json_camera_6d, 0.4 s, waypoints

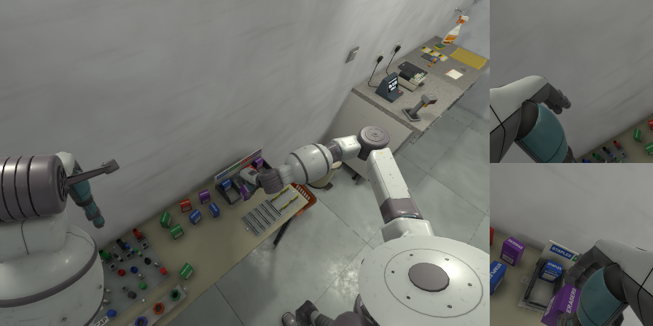R 6 120 1180, -10 57 81, -49 -74 46, 47, tips 21 23 153, 34 90 154, 9 91 154. L -356 74 545, -8 59 81, 63 66 -41, 119, tips 21 14 152, 30 -130 154, 6 -130 154. Base. Camera 1197, 8 -59 -81
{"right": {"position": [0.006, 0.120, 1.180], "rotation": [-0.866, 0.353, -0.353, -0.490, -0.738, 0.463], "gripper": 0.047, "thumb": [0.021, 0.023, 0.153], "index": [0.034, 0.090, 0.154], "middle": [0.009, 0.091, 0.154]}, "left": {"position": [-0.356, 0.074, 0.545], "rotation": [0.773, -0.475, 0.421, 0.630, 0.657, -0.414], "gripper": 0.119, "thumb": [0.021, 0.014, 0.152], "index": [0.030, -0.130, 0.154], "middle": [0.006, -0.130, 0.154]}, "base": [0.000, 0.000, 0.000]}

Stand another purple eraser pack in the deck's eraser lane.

{"right": {"position": [0.043, 0.063, 1.225], "rotation": [-0.996, -0.003, -0.094, -0.051, -0.823, 0.566], "gripper": 0.032, "thumb": [0.022, 0.033, 0.151], "index": [0.034, 0.084, 0.153], "middle": [0.009, 0.087, 0.153]}, "left": {"position": [-0.355, 0.074, 0.544], "rotation": [0.773, -0.475, 0.421, 0.630, 0.658, -0.414], "gripper": 0.119, "thumb": [0.021, 0.014, 0.152], "index": [0.030, -0.130, 0.154], "middle": [0.006, -0.130, 0.154]}, "base": [0.000, 0.000, 0.000]}
